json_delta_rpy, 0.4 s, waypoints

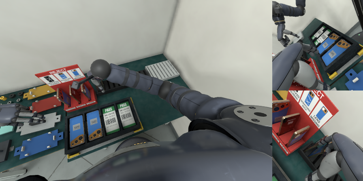R 492 91 201, 0 3 -100, 90 43 1, 63, tips 15 -6 124, 15 100 125, 6 44 74, -10 40 66, -22 39 60. L 366 399 212, 1 -18 -98, 12 98 -17, 90, tips 15 6 124, 24 -100 125, 6 -99 125, -10 -40 66, -22 -39 60. Base. Camera 115 -20 674, 50 -15 -85, -29 -96 0

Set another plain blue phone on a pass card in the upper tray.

{"right": {"position": {"x": 104.6, "y": -14.2, "z": -9.1}, "rotation": {"roll": 1.6, "pitch": 1.2, "yaw": -22.5}, "grip": 0.65, "thumb": {"thumb_x": 0.1, "thumb_y": 0.1, "thumb_z": 0.0}, "index": {"index_x": 0.0, "index_y": -0.1, "index_z": 0.0}, "middle": {"middle_x": 0.0, "middle_y": 0.0, "middle_z": 0.1}, "ring": {"ring_x": -0.1, "ring_y": 0.1, "ring_z": -0.8}, "little": {"little_x": 0.2, "little_y": -0.1, "little_z": 0.0}}, "left": {"position": {"x": 0.1, "y": 0.5, "z": -0.2}, "thumb": {"thumb_x": 0.1, "thumb_y": 0.2, "thumb_z": -0.5}, "index": {"index_x": -0.1, "index_y": 0.1, "index_z": 0.0}, "middle": {"middle_x": -0.1, "middle_y": 0.1, "middle_z": 0.0}, "ring": {"ring_x": -0.1, "ring_y": 0.1, "ring_z": -0.1}, "little": {"little_x": 0.2, "little_y": 0.0, "little_z": 0.2}}}
